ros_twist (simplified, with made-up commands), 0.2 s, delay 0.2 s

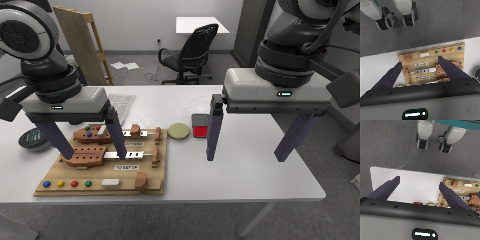R 351 -126 276, 0 0 -100, 0 100 0, 128. L 386 205 226, 0 0 -100, 0 100 0, 118. Base. Camera 154 1 534, 75 1 -66, 1 -100 0

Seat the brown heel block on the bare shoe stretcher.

right_twist: {linear: {x: 0.000, y: 0.000, z: 0.000}, angular: {x: 0.00, y: 0.00, z: 0.00}}
right_gripper: {position: 0.128}
left_twist: {linear: {x: 0.037, y: -0.122, z: -0.191}, angular: {x: -0.02, y: -0.03, z: 0.04}}
left_gripper: {position: 0.054}
cmd_vel: {linear: {x: 0.000, y: 0.000}, angular: {z: 0.00}}
